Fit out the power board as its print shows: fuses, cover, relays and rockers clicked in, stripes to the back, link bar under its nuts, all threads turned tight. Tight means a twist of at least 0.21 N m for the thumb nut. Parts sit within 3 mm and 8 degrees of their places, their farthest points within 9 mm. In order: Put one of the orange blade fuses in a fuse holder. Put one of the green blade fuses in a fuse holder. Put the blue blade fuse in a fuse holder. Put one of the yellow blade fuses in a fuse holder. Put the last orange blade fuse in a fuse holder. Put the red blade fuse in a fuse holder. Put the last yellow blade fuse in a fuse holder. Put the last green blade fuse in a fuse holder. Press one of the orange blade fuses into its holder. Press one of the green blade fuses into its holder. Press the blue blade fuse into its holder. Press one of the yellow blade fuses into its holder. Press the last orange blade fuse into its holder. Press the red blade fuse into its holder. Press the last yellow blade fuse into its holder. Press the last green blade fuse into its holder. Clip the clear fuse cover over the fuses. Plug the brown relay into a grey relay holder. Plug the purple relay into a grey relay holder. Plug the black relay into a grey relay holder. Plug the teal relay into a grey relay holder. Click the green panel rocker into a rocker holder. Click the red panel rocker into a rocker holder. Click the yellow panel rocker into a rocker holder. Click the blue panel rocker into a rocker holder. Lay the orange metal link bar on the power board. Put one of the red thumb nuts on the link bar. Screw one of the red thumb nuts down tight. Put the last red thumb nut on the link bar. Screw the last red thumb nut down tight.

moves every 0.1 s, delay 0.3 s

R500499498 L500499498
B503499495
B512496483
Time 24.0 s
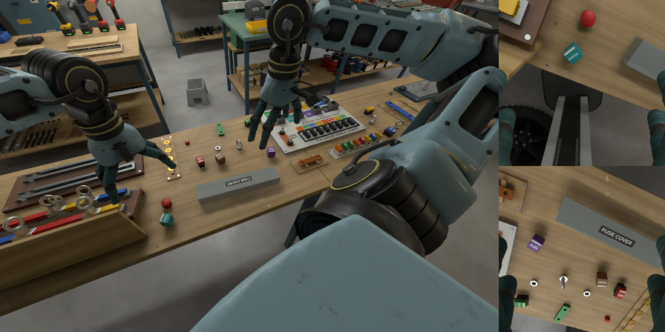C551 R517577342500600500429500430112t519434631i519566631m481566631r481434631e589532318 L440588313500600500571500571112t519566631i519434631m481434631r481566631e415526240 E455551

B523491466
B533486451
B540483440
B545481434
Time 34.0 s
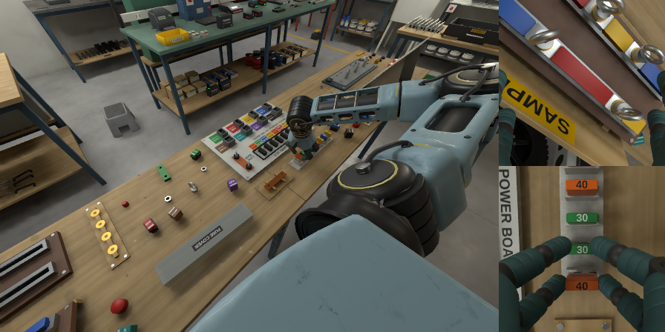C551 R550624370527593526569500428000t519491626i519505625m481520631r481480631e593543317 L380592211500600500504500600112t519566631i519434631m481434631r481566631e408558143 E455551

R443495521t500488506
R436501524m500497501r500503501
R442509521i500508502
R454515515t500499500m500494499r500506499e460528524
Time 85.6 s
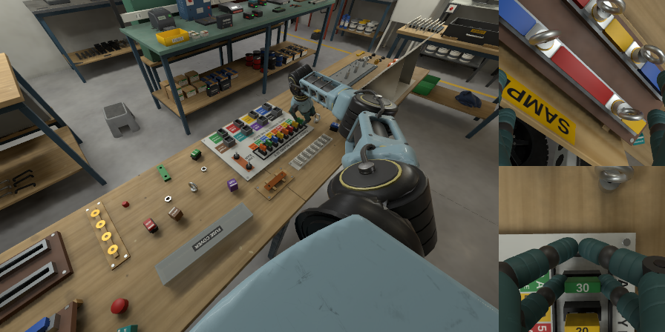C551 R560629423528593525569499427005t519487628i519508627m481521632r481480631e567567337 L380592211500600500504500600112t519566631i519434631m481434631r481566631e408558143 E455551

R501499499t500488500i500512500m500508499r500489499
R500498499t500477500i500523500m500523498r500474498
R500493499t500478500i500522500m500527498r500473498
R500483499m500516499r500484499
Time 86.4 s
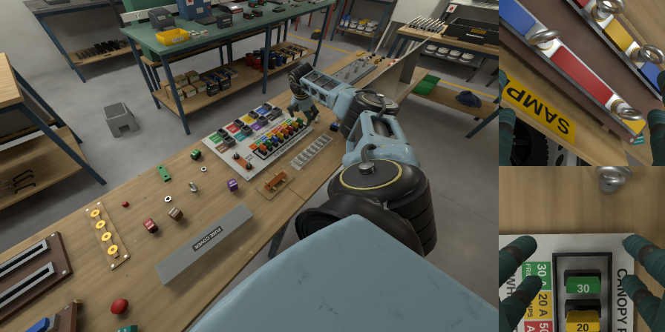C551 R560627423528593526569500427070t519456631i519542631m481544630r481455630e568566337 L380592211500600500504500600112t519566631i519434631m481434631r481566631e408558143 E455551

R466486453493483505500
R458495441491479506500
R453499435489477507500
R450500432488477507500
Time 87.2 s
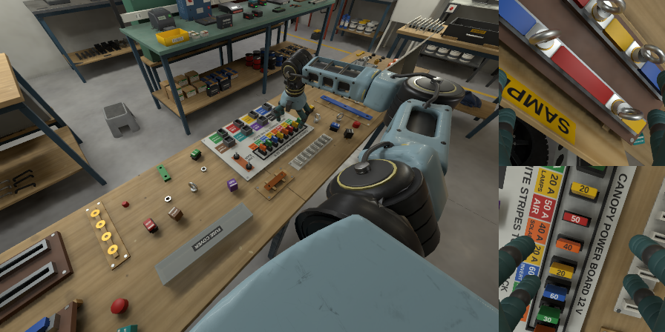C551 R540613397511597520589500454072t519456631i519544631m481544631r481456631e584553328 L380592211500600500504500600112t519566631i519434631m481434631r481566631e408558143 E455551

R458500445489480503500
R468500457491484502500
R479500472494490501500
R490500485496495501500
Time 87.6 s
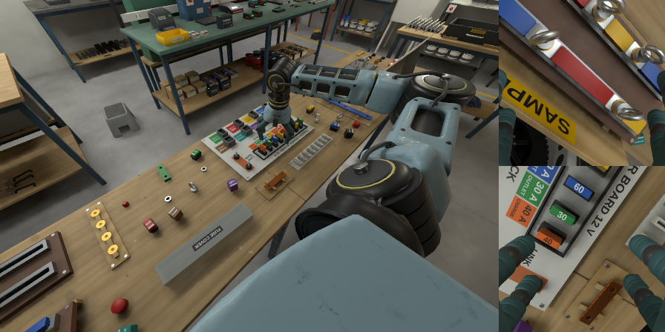C551 R522613374503600509598499481072t519456631i519544631m481544631r481456631e584552328 L380592211500600500504500600112t519566631i519434631m481434631r481566631e408558143 E455551

hold
R500500498
R501500499500500500500
hold
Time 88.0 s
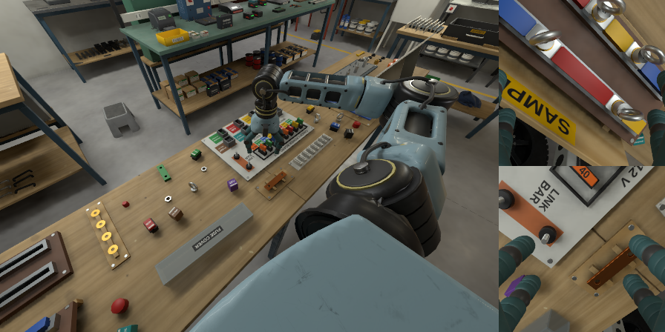C551 R513613362501600500600499496072t519456631i519544631m481544631r481456631e582555330 L380592211500600500504500600112t519566631i519434631m481434631r481566631e408558143 E455551

hold
B502497500
B509489498
B518478496
B523473494
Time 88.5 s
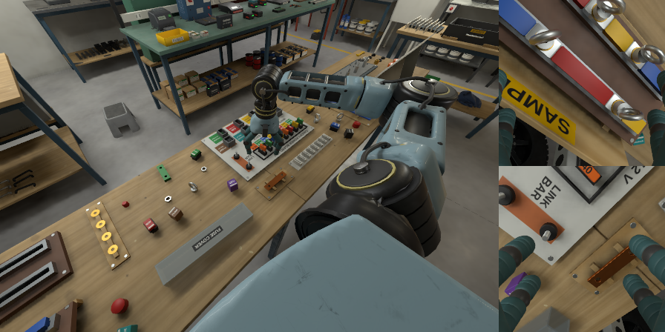C551 R513613361500600500600500496072t519456631i519544631m481544631r481456631e582555330 L380592211500600500504500600112t519566631i519434631m481434631r481566631e408558143 E455551

B520476495
B511487497
hold
hold
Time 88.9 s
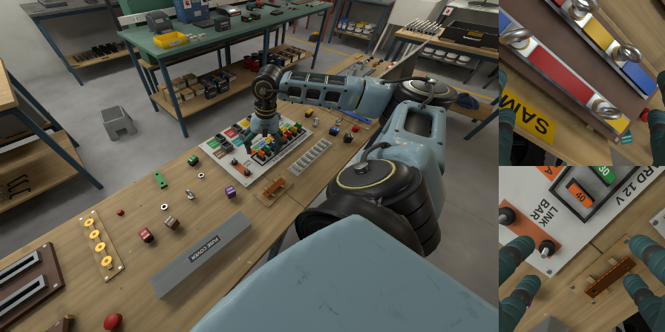C551 R513613362500600501600500496072t519456631i519544631m481544631r481456631e582555331 L381592212500600500504500600112t519566631i519434631m481434631r481566631e408558145 E455551

hold
hold
hold
hold
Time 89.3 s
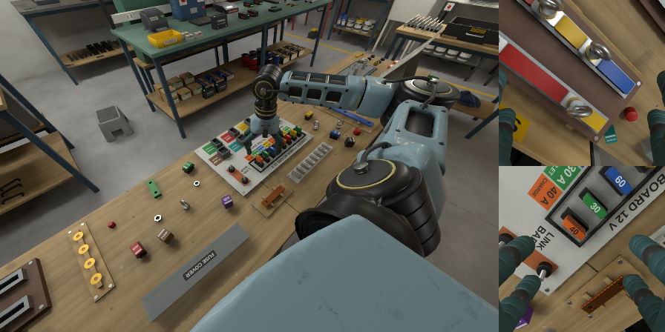C551 R513613360500600500600500496072t519456631i519544631m481544631r481456631e582554329 L380592210500600500504500600112t519566631i519434631m481434631r481566631e409559142 E455551

hold
hold
hold
hold
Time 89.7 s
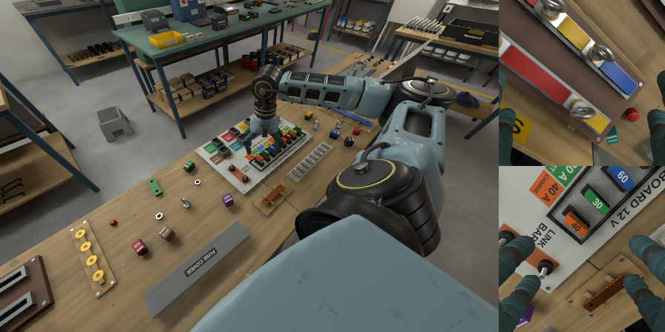C551 R512614361500600500600500496072t519456631i519544631m481544631r481456631e582555329 L380592211500600499504501600112t519566631i519434631m481434631r481566631e408558142 E455551

hold
R499502502502494500500t500503500i500497500m500497500r500503500
R498503503504486500500t500511500i500489500m500489500r500511500
R496507506508472502500t500511500i500489500r500511500
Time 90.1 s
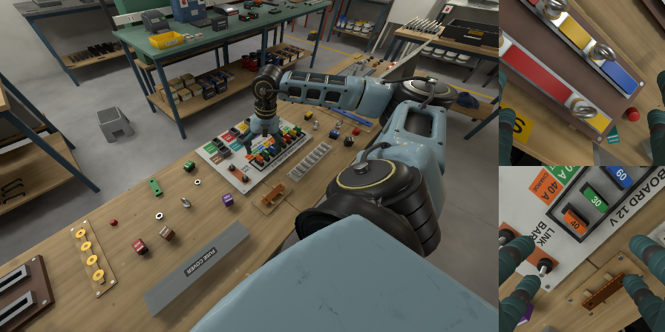C551 R513613362501600500600500496072t519456631i519544631m481544631r481456631e582555330 L380592211500600500504500600112t519566631i519434631m481434631r481566631e408558144 E455551

R493511510512461503500t500511500i500489500m500489500r500511500
R492514512513454505500t500512500i500488500m500488500r500512500
R492514513513454506500t500512500i500488500m500488500r500512500
R494512511510463506500t500513500i500487500m500487500r500513500
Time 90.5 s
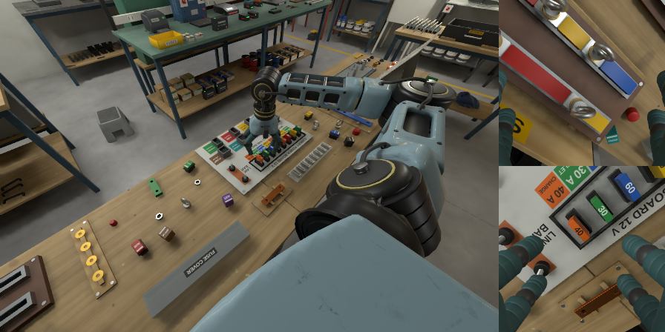C551 R511615363499600506598500519053t519466631i519535631m481535632r481465631e582555329 L380592211500600500504500600112t519566631i519434631m481434631r481566631e408558143 E455551

R496509507507475505500t500513499i500487499m500487499r500513499
R499505503503487503500t500506500i500487500m500487500r500513500
Rt500506500i500494500m500494500r500506500
Ri500495500m500495500r500505500
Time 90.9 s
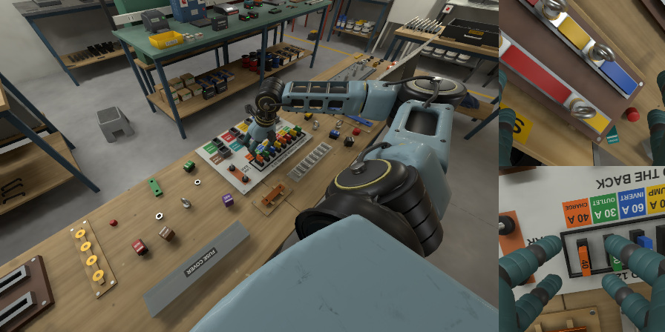C551 R508620368488598516579500562028t519479632i519524632m481523632r481476632e584553328 L380592211500600500504500600112t519566631i519434631m481434631r481566631e408558143 E455551

Rt500505499i500494498m500494498r500506498
Rt500510495i500484493m500484493r500516493
Rt500501500i500499500m500499500r500501500
Rt500497502
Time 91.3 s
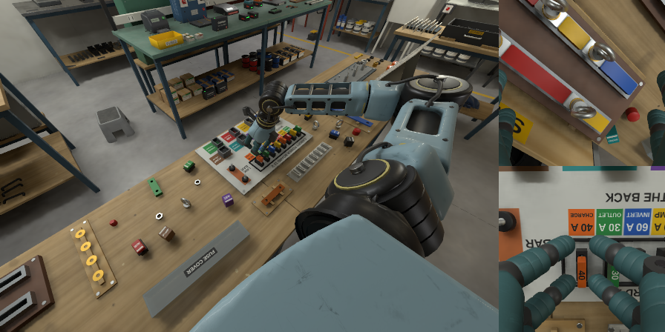C551 R508621369483597517571500570008t519489631i519512631m481512631r481488631e585552327 L380592211500600500504500600112t519566631i519434631m481434631r481566631e408558143 E455551

Rt500497502m500504502
hold
hold
hold
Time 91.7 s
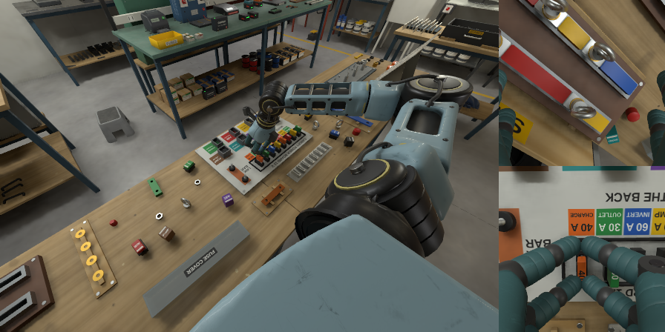C551 R508621369483597517571500570001t519491631i519508630m481508630r481492630e585552327 L380592211500600500504500600112t519566631i519434631m481434631r481566631e408558143 E455551

hold
R501503499t500506500i500496500m500495500r500505500
R501507499
R501508499i500495500m500495500r500505500
R501508499t500505498i500494498m500494498r500506498
R500510500t500509496i500487494m500487494r500512494
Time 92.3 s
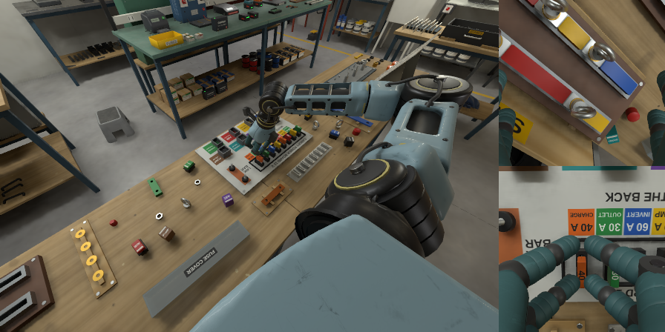C551 R508622369483597517571500570000t519494632i519508631m481507631r481493631e585552327 L380592211500600500504500600112t519566631i519434631m481434631r481566631e408558143 E455551

R500514500t500504498i500494498m500494498r500506498
R499517501i500494498m500494498r500505498
R500520501i500495498m500495498
R500520502
